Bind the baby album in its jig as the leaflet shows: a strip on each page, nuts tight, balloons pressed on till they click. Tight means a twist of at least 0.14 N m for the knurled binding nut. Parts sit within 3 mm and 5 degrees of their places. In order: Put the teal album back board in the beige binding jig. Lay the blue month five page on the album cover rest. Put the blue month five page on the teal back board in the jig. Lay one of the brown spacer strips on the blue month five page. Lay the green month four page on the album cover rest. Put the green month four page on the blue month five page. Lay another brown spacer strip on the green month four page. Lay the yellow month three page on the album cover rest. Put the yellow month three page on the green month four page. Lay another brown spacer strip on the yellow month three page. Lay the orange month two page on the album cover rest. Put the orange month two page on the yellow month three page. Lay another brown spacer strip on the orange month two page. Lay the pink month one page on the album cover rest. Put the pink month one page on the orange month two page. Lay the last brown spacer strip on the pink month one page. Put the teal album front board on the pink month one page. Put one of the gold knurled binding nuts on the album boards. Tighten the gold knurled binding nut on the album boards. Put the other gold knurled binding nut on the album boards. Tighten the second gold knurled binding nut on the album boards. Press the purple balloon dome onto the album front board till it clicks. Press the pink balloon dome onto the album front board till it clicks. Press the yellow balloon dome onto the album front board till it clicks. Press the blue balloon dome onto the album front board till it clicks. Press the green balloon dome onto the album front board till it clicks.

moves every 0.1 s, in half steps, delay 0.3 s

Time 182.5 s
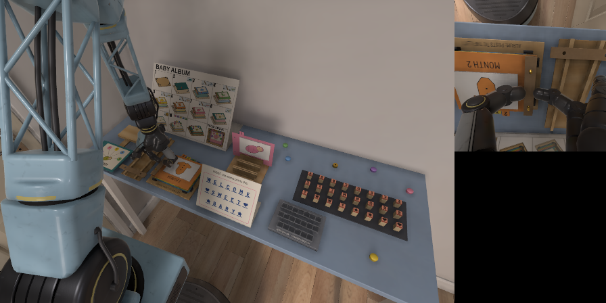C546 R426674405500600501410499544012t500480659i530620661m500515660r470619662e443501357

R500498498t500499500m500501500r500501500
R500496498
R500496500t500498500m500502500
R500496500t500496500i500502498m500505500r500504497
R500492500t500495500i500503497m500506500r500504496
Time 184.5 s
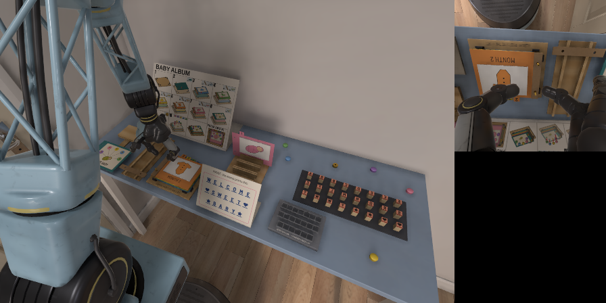C546 R430661403500600501410499544074t500452676i530612667m500549678r470611667e447493346

Rt500490497m500511498
hold
R502496500t500498498i500497500m500500499r500498500
R514476504t500504499i500494500m500493500r500494500
R529454508t500508500i500492500m500490500r500492500
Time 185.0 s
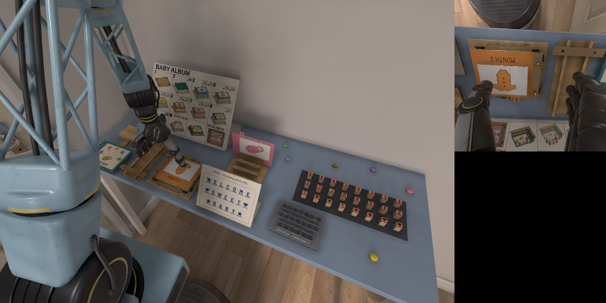C546 R430661403500600501410499544152t500409677i530591678m500589678r470591678e447493346

R547430512500502500500t500509500i500491500m500490500r500490500
R558418516500506500500t500510499i500490499m500490499r500490499
R562420517500516500500t500509499i500490499m500490499r500490499
R564432517500526502500t500507499i500490499m500490499r500490499
R564450519500538502500t500506500i500490500m500490500r500490500
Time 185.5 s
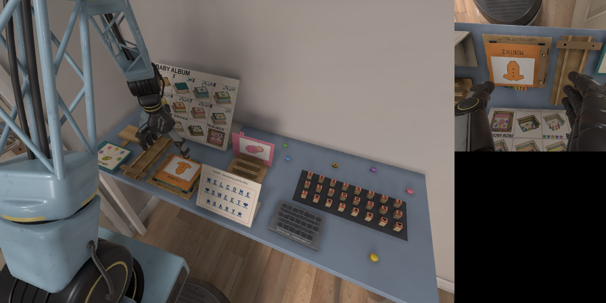C546 R440648406500600502411499545132t500419676i530578678m500575679r470578679e451487335

R564464519498548500500t500507500i500489500m500489500r500489500
R564480519498560500500t500508500i500488500m500489500r500489500
R564490519498568500500t500509500i500488500m500489500r500489500
R564496517498574500500t500509499i500489500m500489500r500489500
R564498519500576498500t500509499i500489500m500488500r500488500
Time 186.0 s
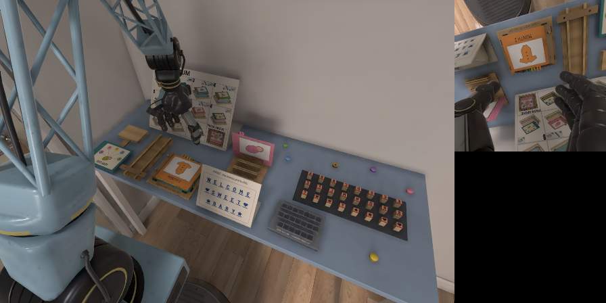C546 R457635410500600501434499575106t500430676i530562678m500559678r470562678e454484328

R564498519500574498500t500510500i500489500m500488500r500488500
R564498517500574500500t500510500i500488500m500488500r500488500
R564498517500574500500t500511500i500488500m500488500r500488500
R560498516500570498500t500510500i500488500m500488500r500488500
R548498515500556498500t500511500i500489500m500488500r500488500
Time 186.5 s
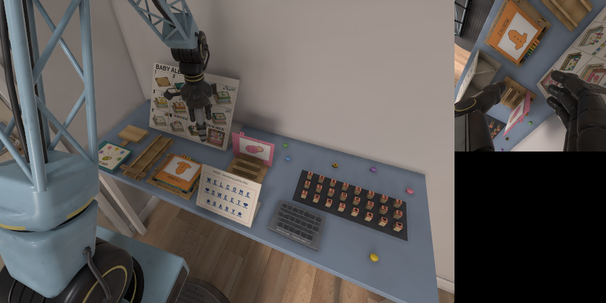C546 R474634415499600500499500600076t500442676i530545678m500542678r470544678e455487332

R533500509500540500500t500511500i500489500m500488500r500488500
R518500504500520500500t500512500i500489500m500489500r500489500
R506500501t500512500i500489500m500490500r500489500
R500498500500500498500t500512500i500489500m500495500r500490500
R500500500t500512500i500496500m500496500r500495500
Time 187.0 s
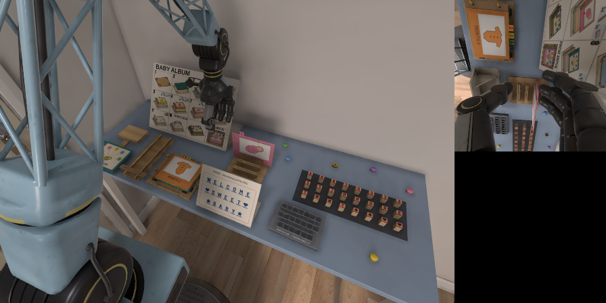C546 R485634418499600500543500590043t500457676i530528678m500524678r470527678e456489336

Rt500512500i500496500r500496500
Rt500512500
Rt500500499i500499500r500499500
Rt500499500i500498500m500499500r500499500
R504500499t500502500i500499500
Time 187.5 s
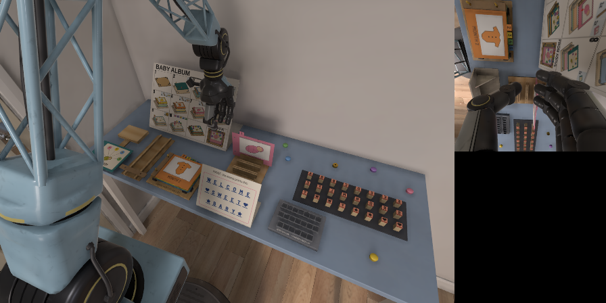C546 R485634419500600500543500590020t500474676i530518678m500517678r470517678e456489336

R521504495502500500500
R540508491504500499500
R552512489504500499500t500504500
R556512490504500499500t500501500
R558514490505500497500
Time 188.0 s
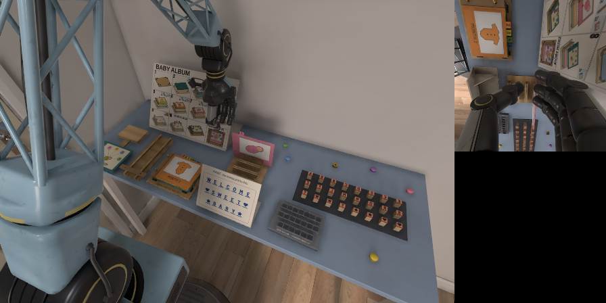C546 R490635418500600502543498590016t500477676i530517678m500517678r470517678e458489336

R556514488505500497500t500502500
R544516490504500499500t500501500
R533518492504500499500
R518524498
R508526501
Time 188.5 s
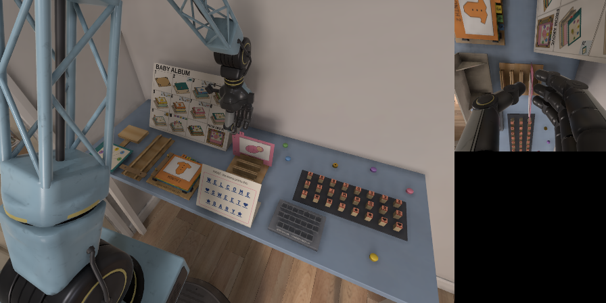C546 R504639415502600505543494590014t500479676i530517678m500517678r470517678e464491336

R502528502
R500526500
R500516500
hold
hold
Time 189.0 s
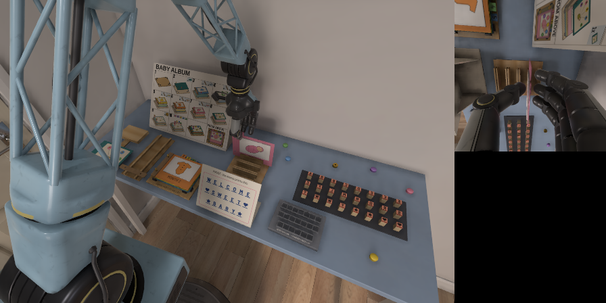C546 R507646415503600506543493590014t500480675i530517678m500517678r470517678e467494340

hold
Ri500499500m500499500r500499500
Rt500504500i500496500m500495500r500495500
hold
Rt500504500i500496500m500495500r500495500
Rt500504500i500495500m500495500r500495500
Rt500504500m500495500r500495500
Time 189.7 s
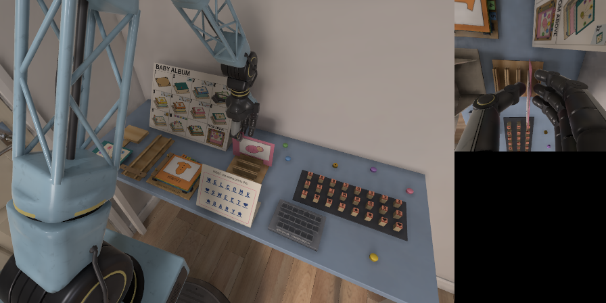C546 R507646415503600506543493590010t500481676i530515678m500514678r470514678e467494340

Rt500504500i500495500m500496500r500496500
Rt500504500i500496500m500500499r500499500
Rt500504500
Rt500507497i500496498m500494498r500494498
Rt500516492i500491496m500488496r500489495
